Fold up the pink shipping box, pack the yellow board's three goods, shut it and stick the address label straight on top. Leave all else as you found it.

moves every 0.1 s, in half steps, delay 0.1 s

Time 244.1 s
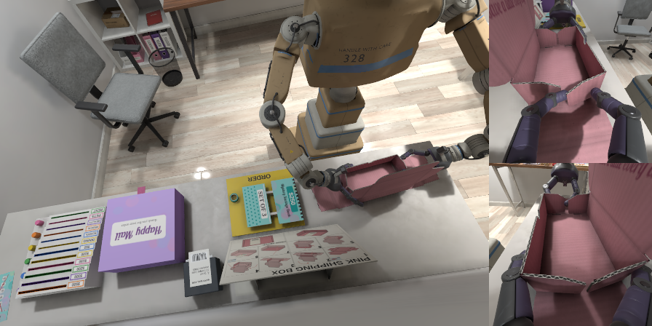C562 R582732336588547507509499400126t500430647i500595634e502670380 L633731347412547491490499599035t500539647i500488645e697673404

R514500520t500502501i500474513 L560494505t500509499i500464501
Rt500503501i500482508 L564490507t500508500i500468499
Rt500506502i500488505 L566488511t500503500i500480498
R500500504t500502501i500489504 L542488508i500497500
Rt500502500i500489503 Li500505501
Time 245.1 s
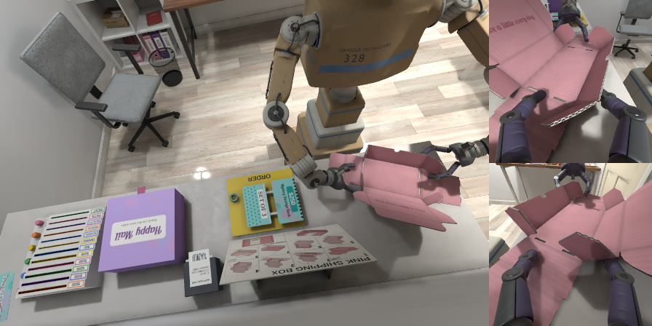C562 R584733339587547512513500401097t500440650i500554651e505670380 L650729347412547488487500599078t500547646i500453647e702669405

R498496504t500507499i500490499 L500496507
Rt500509499i500489498
Rt500510498i500488497
Rt500490497i500518496
hold
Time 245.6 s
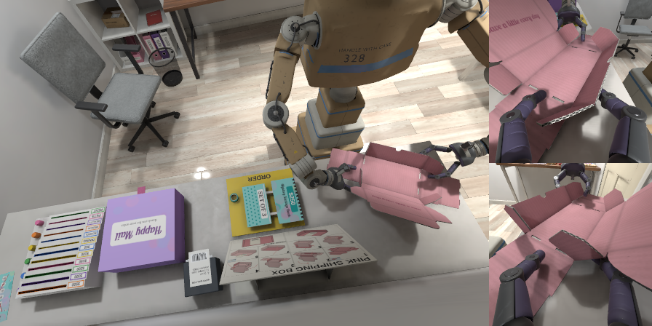C562 R584733339587547512513500401069t500453648i500538649e504670380 L650729348412547488487500599078t500547646i500453647e703669405

hold
hold
R498496504
R496496505 L497494506
R496496505
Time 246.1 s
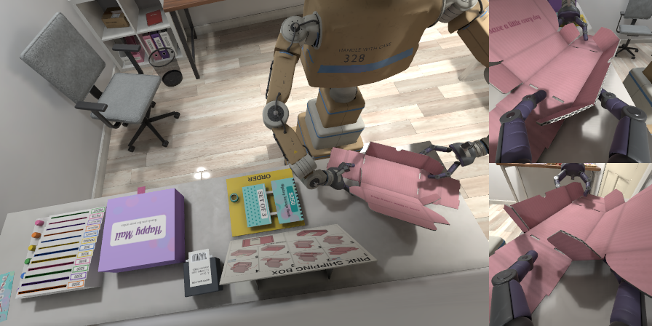C562 R583732339587547512513500401105t500438646i500560647e504670380 L650729348412547488487500599078t500547646i500453647e703670406

hold
hold
hold
Lt500502501i500498501
Lt500510503i500491502
Lt500519502i500481501
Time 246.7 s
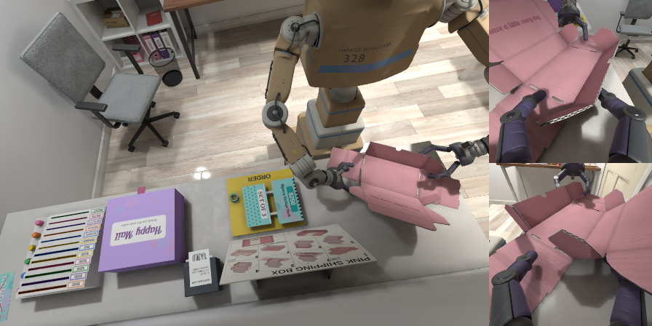C562 R583732339587547512513500401105t500438646i500561647e504670380 L650729348412547488487500599085t500551647i500450648e703670406

Lt500522499i500478499
Lt500514498i500483498
Lt500509498
Lt500505499
Lt500502500
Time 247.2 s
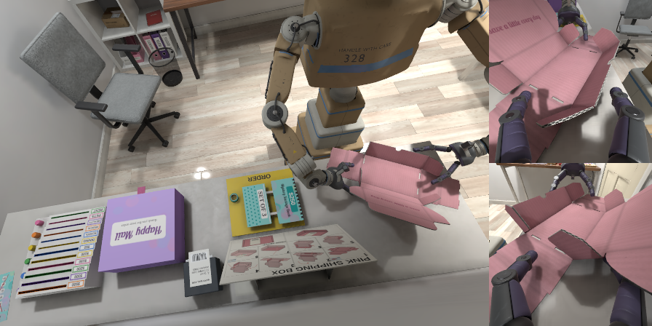C562 R583732339587547512513500401105t500438646i500561647e504670380 L650729348412547488487500599126t500575646i500427647e703670406

hold
Rt500499500i500502500
Rt500495501i500505501
Rt500492501i500509501
Rt500493501i500510500
Rt500493499i500508499
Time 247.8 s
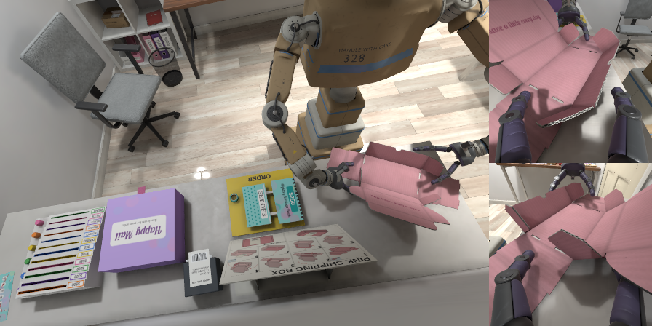C562 R583732339587547512513500401123t500431647i500570647e504670380 L650729348412547488487500599126t500575646i500427647e703670406

Rt500495499
hold
hold
R466494501 L521488500
R436488500 L545480495
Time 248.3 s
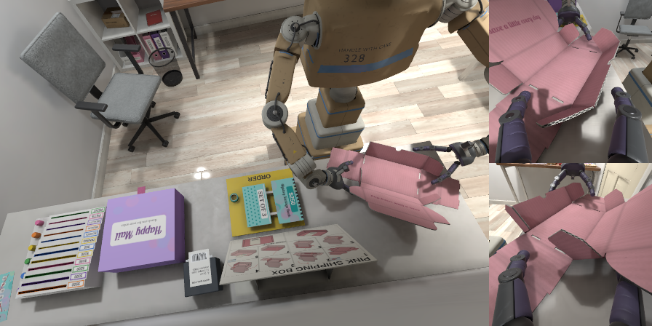C562 R581732339587547512513500401126t500425646i500574646e502669380 L652728347412547488487500599126t500575646i500427647e703668405

R419482503499498503500 L561476502500498496500
R416476511500492507500 L566478515500500493500
R414466519497486515500 L571482528501500490500
R419458528495480524500 L570484529501500490500
R453448543488466535500 L542488522
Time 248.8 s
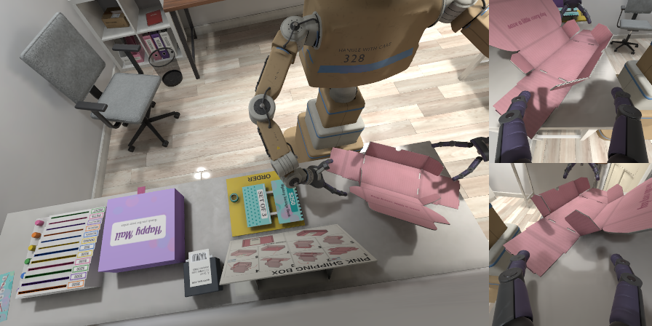C562 R559726342581556517521499402126t500425646i500574646e491659381 L670724350416552488486500599126t500575646i500427647e708660405

R488440555480452546500 L513492511
R510436561475444553500
R522436563472440555500e561396465 L499498505
R551456545459446549500e577414470
R581476525443450542500
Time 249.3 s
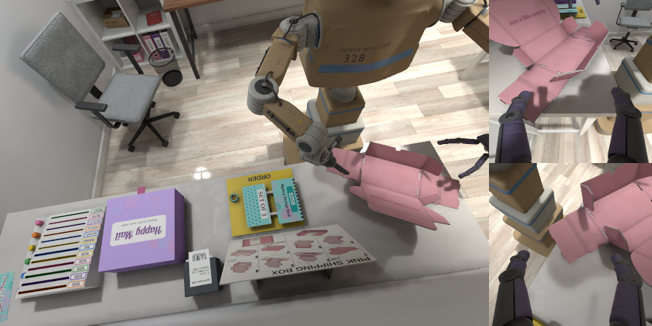C562 R563713356533592523567494426126t500425646i500574646e498635375 L672724351416553488486500599126t500575646i500427647e708659405

R597488516436452537500
R599490512437454531500
R599500508447458528500e650456497
R595510501460466527500e662464513
R587528487483482526500e662502525
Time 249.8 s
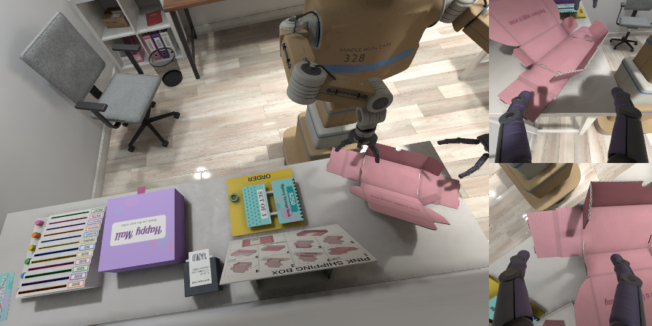C562 R586713356505599486591489459126t500425646i500574646e534623373 L672724351416553488486500599126t500575646i500427647e709659405

R578546479503494521500e648538533
R550558483510500510500
R521562493509500499500
R500566500507500496500
R497564502505500497500
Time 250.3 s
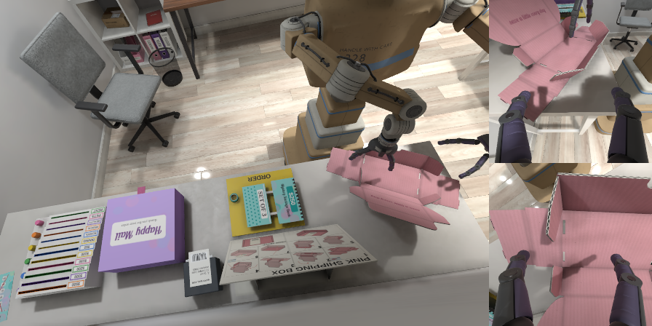C562 R598728352496600492592500461126t500425646i500574646e555635377 L672724351416553488486500599126t500575646i500427647e708659405

R498550504503500498500
R499532503502500499500
R498514504
Ri500499501
L495496503
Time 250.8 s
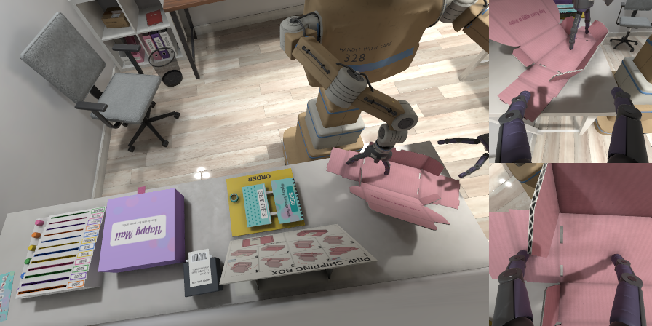C562 R598735352497600493592500461126t500425646i500575646e556640377 L672724351416553488486500599126t500575646i500427647e708659405

hold
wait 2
R487506498501492502500t500502501
R477506492501484502500i500498501
R469506486500476500500i500497501
R462504482500472500500
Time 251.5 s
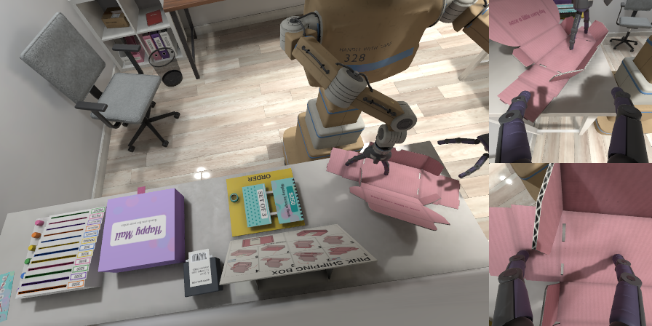C562 R596736350497600493595500468126t500425646i500577646e554639376 L672724351416553488486500599126t500575646i500427647e708659405

R462504482500470500500i500495502
R467504482500470500500t500503501
R468504481500470500500i500494502
R467504482500470500500
R468504481500470500500i500492503
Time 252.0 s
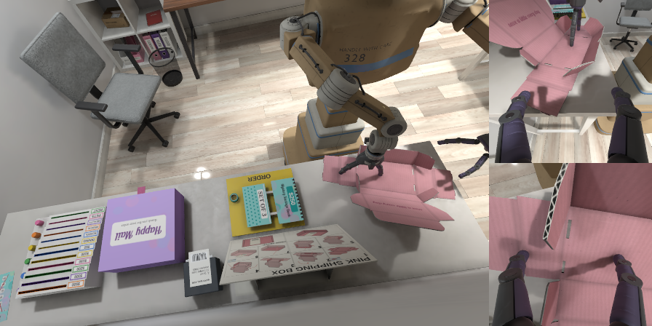C562 R588736345499600493600501493126t500425646i500577645e547637374 L672724351416553488486500599126t500575646i500427647e708659405

R469504483500472500500i500492503 L493498504
R472504484500474500500i500491504 L479506503
R477504488500476500500i500491504e485512497 L462514501499502503500
R484504493i500490504 L453518502500502507500
Ri500490504 L453518499500502507500
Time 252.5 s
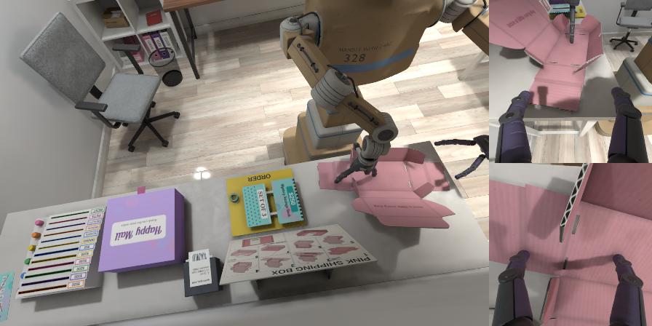C562 R583735341500600493599501515126t500425646i500577646e543637373 L667727351415551489487500599126t500575646i500427647e706663404

R494506501500498500500i500489504 L454518501499502505500
L457516502499502505500
Ri500488504 L470510504
hold
Rt500503501i500488504
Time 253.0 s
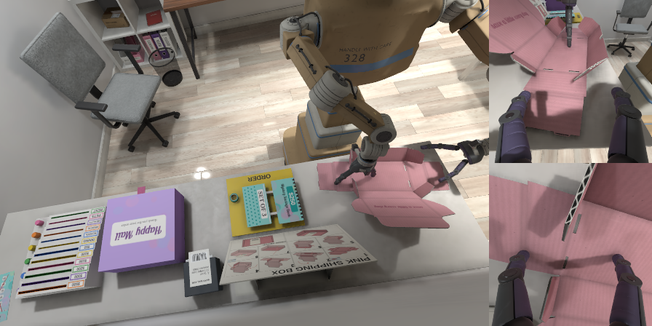C562 R583735340501600493599500516126t500425646i500576646e543637373 L658731350412547490489500599126t500575646i500427647e702667403

Ri500487504
R492504502500498500500
R490504494500488500500
R489504485500478500500
R488506479500470500500i500488504
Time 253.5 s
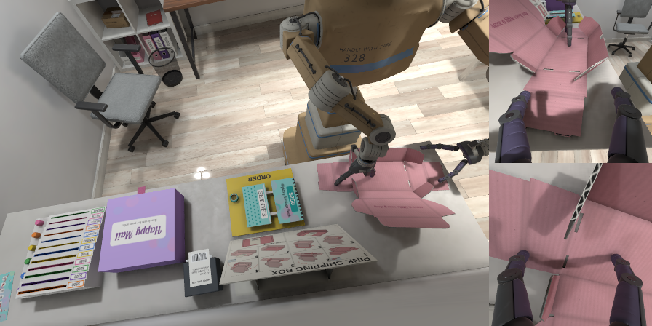C562 R582735339502600493597500524126t500425646i500574646e543637372 L658731350412547490489500599126t500575646i500427647e702667403

R487506477500470500500e505516501
R488506486500480500500e501516502
R491506496t500503502i500489504e503512501
Re504510500
R494506501498498501500t500503501
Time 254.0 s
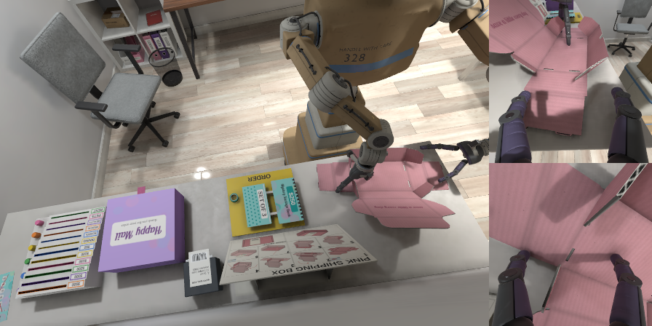C562 R581735335503600494593500537126t500426647i500573647e543638372 L658731350412547490489500599126t500575646i500427647e702666403

R494506501
hold
R495504503t500502501i500489504
R495494503
R497484506501504502500t500501501
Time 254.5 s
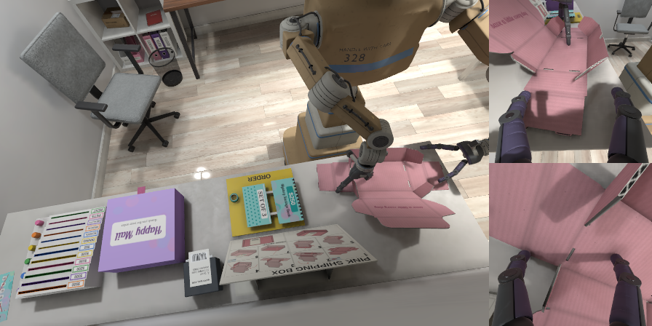C562 R581735335503600493593500537126t500427647i500571648e542638372 L658731350412547490489500599126t500575646i500427647e702666403

R507486521503530501500
R518492540504556500500t500498499i500499500
R523498549504570500500i500507497
R522498547504570500500i500509497
R514502529503542501500i500508497
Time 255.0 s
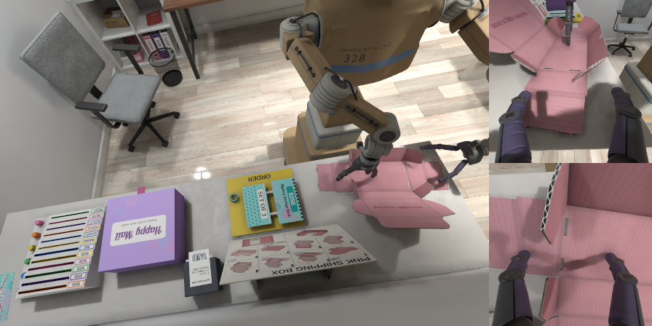C562 R586734344500600496600500492126t500426646i500570648e544640373 L659731350412547490489500599126t500575646i500427647e702666403

R504506511501516502500
R498510504
R497508502500498500500
R493504500499492498500
R492502498500486500500
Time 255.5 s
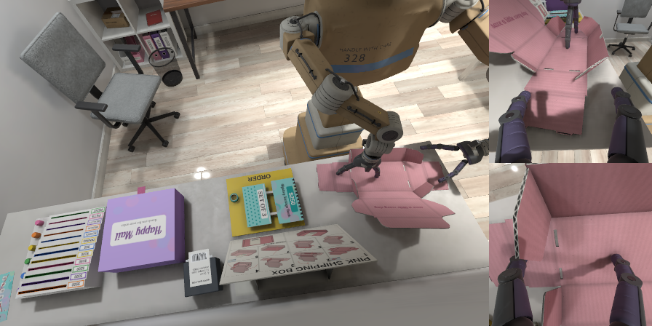C562 R586735345500600496599500486126t500425646i500575646e545641373 L658731350412547490489500599126t500575646i500427647e702666403

R490502494500482500500
R490502494500480500500
R490502494500480500500i500498501
R490500494500482500500i500497502
R492500498502488499500i500496502
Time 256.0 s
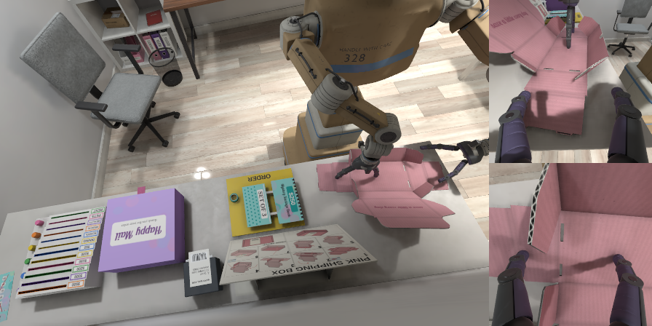C562 R585735343500600496600500501126t500425646i500577645e545641373 L658731350412547490489500599126t500575646i500427647e702666403

Ri500495503
Rt500502501i500494502
Ri500494502
Ri500494502 L496496500t500495500i500505500
R495506503 L491498480501504497500
R495510503i500495502 L487498457500510496500i500505500
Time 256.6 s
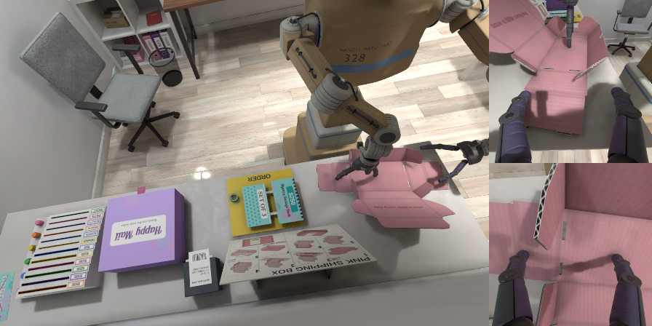C562 R585735343500600497600500503126t500425646i500575646e545641373 L658731349412547490489500599125t500571647i500430647e699666401

R494510501t500503501i500494502 L477492456499514494500t500497500i500503500
L465490467500512496500t500498501i500505502
L457494481499506498500t500488503i500520504
L449494495t500497501i500506501
Rt500504502i500493503 L448488502t500490501i500516501
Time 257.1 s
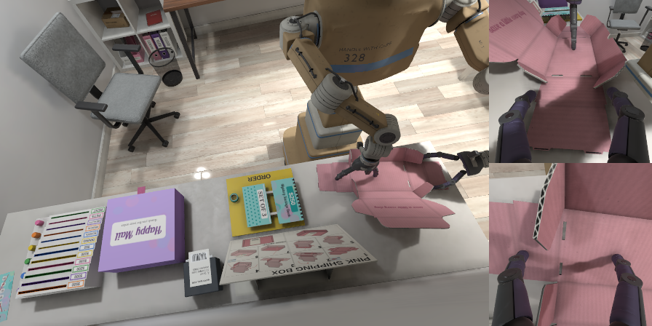C562 R585736343500600497600500503126t500424645i500575646e545641373 L651731340413550498498500600103t500562648i500443650e685666395

L455482505499498498500t500502499i500497499
L455482505t500506497i500488497e488488491
Ri500492503 L448484507t500509496i500483496e478494490
Rt500505502 L441488506t500507497i500486496
L439492507i500491497
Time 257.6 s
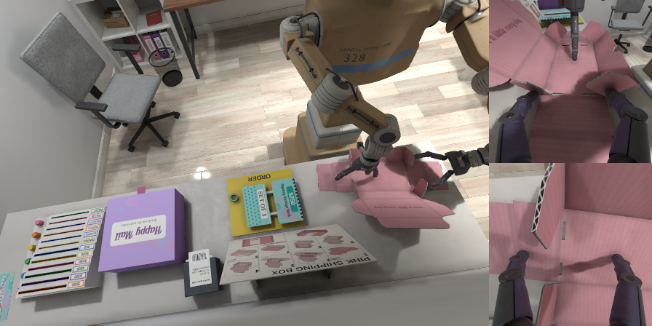C562 R585735343500600497600500503126t500424646i500575646e545641373 L639728341414550497497500600116t500567645i500434647e682663393

Ri500492503 L441498506
Ri500491503 L448504507i500498500
Rt500506502 L463504508t500499500i500501501
L482500505i500503501
L511496503t500497501i500506502
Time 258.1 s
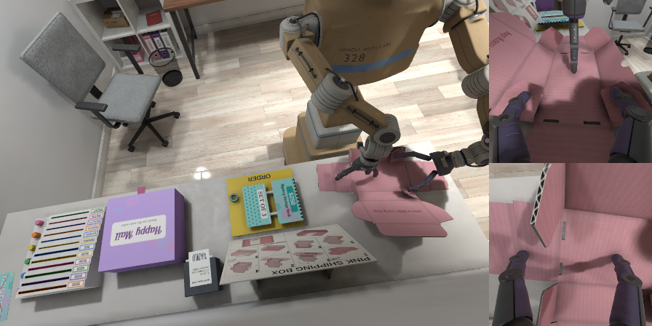C562 R585736343500600497600500503126t500425646i500575646e545641373 L627729341413550497497500600125t500569644i500428645e676665392

Rt500506502i500490504 L540492502t500493503i500513504
L567490501t500488503i500519504
L582494502t500488503i500519504
Rt500506502i500489504 L583506501i500512501
Rt500507502 L581520500t500509498i500488497
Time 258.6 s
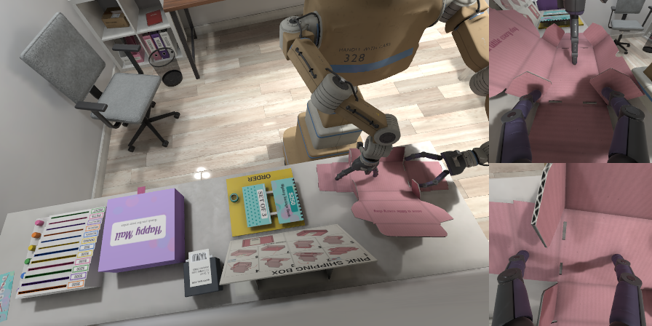C562 R585735343500600497600500503126t500425646i500575646e545641373 L642728341413550497497500600091t500556648i500449650e685664394

Ri500489504 L555520503
Rt500507503 L524510505
Ri500488504
R495510503498498501500 Lt500501500
Ri500488504 L497496502500500500500
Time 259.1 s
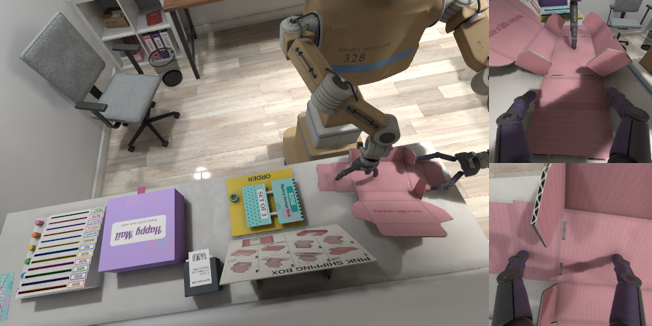C562 R585735343500600497600500503126t500425646i500575646e545641373 L652732340413550498497500600114t500566646i500435647e685667395

Rt500507503 Li500499500
R495510503500498500500t500508503
Ri500488504
Ri500487504
R497498502500500500500
hold
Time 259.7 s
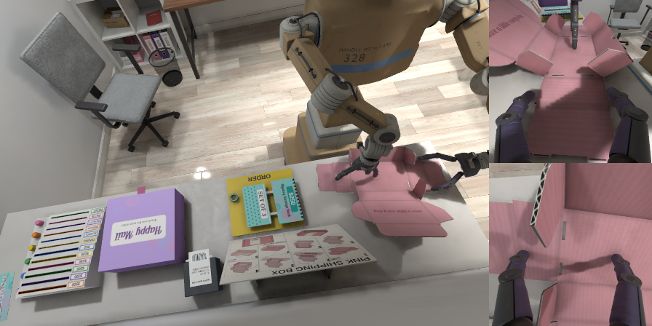C562 R585735343500600496600500503126t500427647i500572647e545640373 L652732340413550498498500600116t500566646i500434646e685668395

hold
Ri500493502
Rt500503501
R497506502i500495502
R497514502500498500500t500502500 L497494506
R494520501500496500500t500501500i500496501
Ri500498501
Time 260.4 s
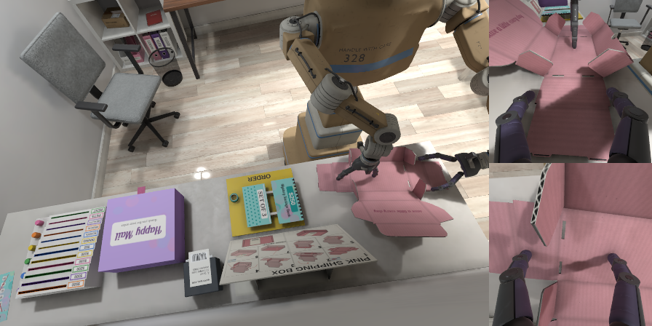C562 R585735342501600496600499503125t500428647i500569648e545641373 L652732340413550498498500600116t500566646i500434646e685667395

Rt500501501i500499501
Ri500499501
Ri500500501
Rt500500499i500501500
Ri500501500
Rt500499499i500502499
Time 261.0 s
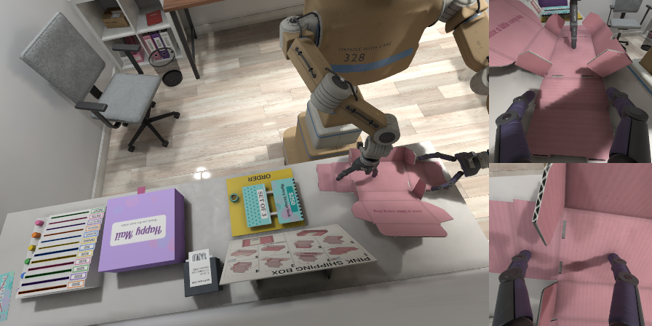C562 R585735342501600497600499504126t500427646i500571648e545641373 L651732341413550498498500600116t500566646i500434646e685667395

Rt500499500 L498496501
Ri500502499
Ri500503499
Rt500500501
Rt500501501i500503499
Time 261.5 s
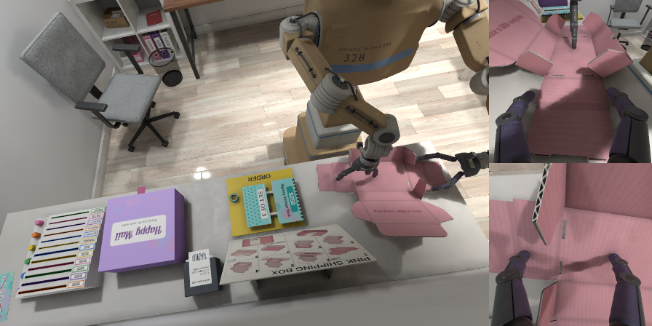C562 R585735342501600497600499504126t500426646i500572647e545641373 L652732340413550498498500600116t500566646i500434646e685668395

Rt500502501i500503499 Lt500504499i500496499
Rt500503501 Lt500515494i500485495
Lt500524488i500473488
Lt500530482i500470484
Rt500503502 Lt500520486i500478486
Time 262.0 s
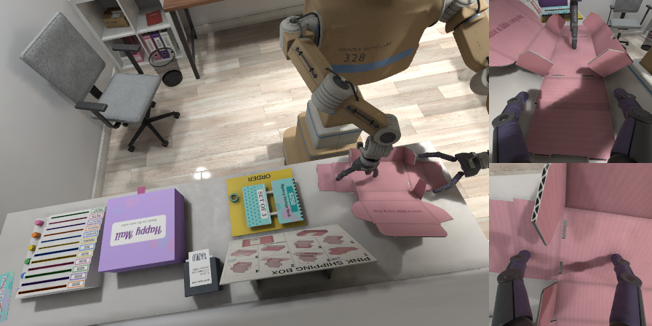C562 R585735342500600496600500504126t500427646i500575646e545641373 L652732340413550498498500600126t500586638i500414639e685668395

Lt500510492
hold
Li500497498
L496496505
L477504504500502500500
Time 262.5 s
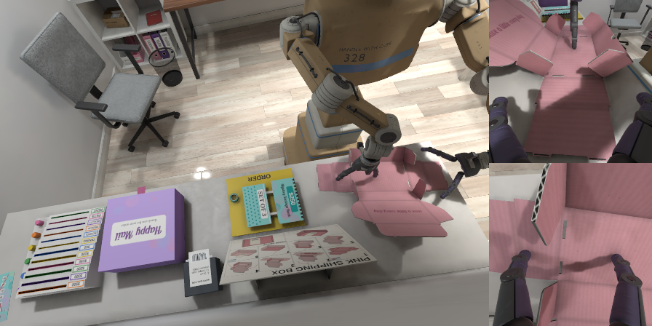C562 R585735342499600496600501504126t500427647i500575646e546641373 L651732340413550498498500600126t500601627i500397628e685668395

R495514503t500502500 L454514504499502503500
Rt500501500 L439520503500502504500e481520504
Ri500500501 L437518504500502504500e479520503
Ri500499501 L440512504499500503500e477514500
L440506504e477504497
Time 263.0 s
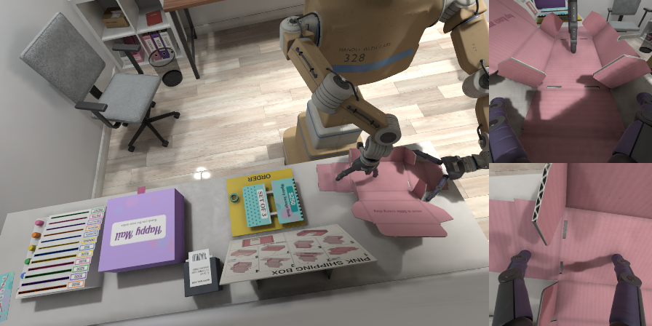C562 R585735342500600496600501504126t500427647i500575647e545641373 L638737340412547500500500600126t500601627i500397628e679671395

L443500505e486498496
Ri500499500 L443498505e488498495
L461496504e492500498
Li500501501e493500500
R499512505i500499500
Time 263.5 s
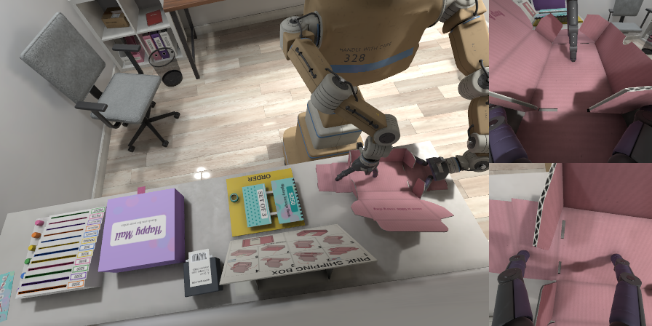C562 R584736342501600496600500504126t500424645i500575646e544641373 L628737341412547499499500600126t500602626i500396627e678671395

hold
Rt500505502 Lt500496503
Ri500499501 Lt500488510
Rt500506503 L490492503
Rt500507503 L490490503t500488510
Lt500499500i500509507
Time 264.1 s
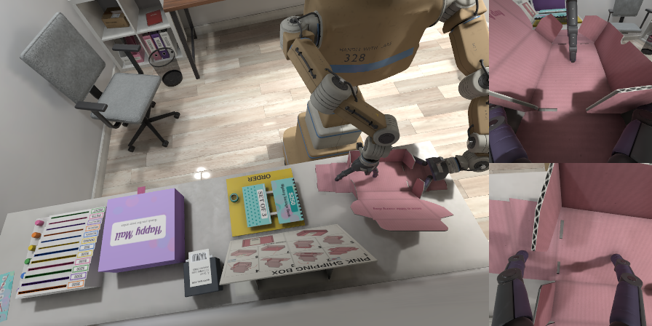C562 R584735342501600496600499504126t500424645i500574646e544641373 L629737341412547500500500600126t500597631i500396627e678670395

Ri500499501 L491490501t500501498i500510508
R499512505 L494488501
Rt500507503 L498484504t500498502
L499484505t500497503i500505504
Rt500507503 L500484504500502500500t500496503
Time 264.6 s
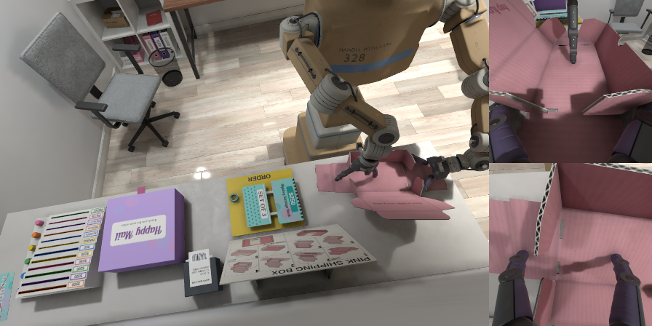C562 R584735342501600496600500504126t500424646i500574647e544641373 L629735341412547499499500600126t500597630i500403633e681669395

L500482504500504500500
L500480504
L502480503499504498500
Ri500498500 L503482505
Rt500507502 L503482505t500498501
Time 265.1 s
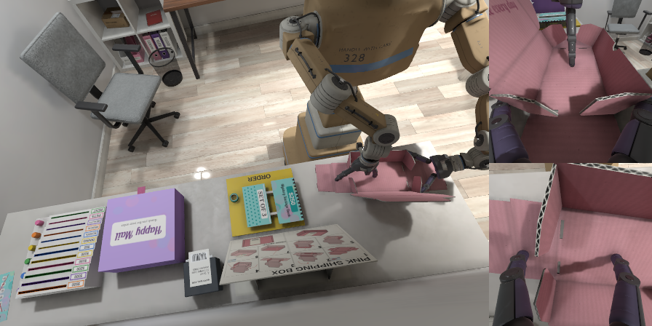C562 R584735342500600496600500504126t500424646i500574647e545641373 L630732341412547501501500600126t500595632i500403633e682667394

L503486505500502500500i500502501
Lt500498501i500503501
Rt500508503 Lt500498502i500503502
L498496504t500497503i500504503
Ri500497502 Lt500495504i500506504
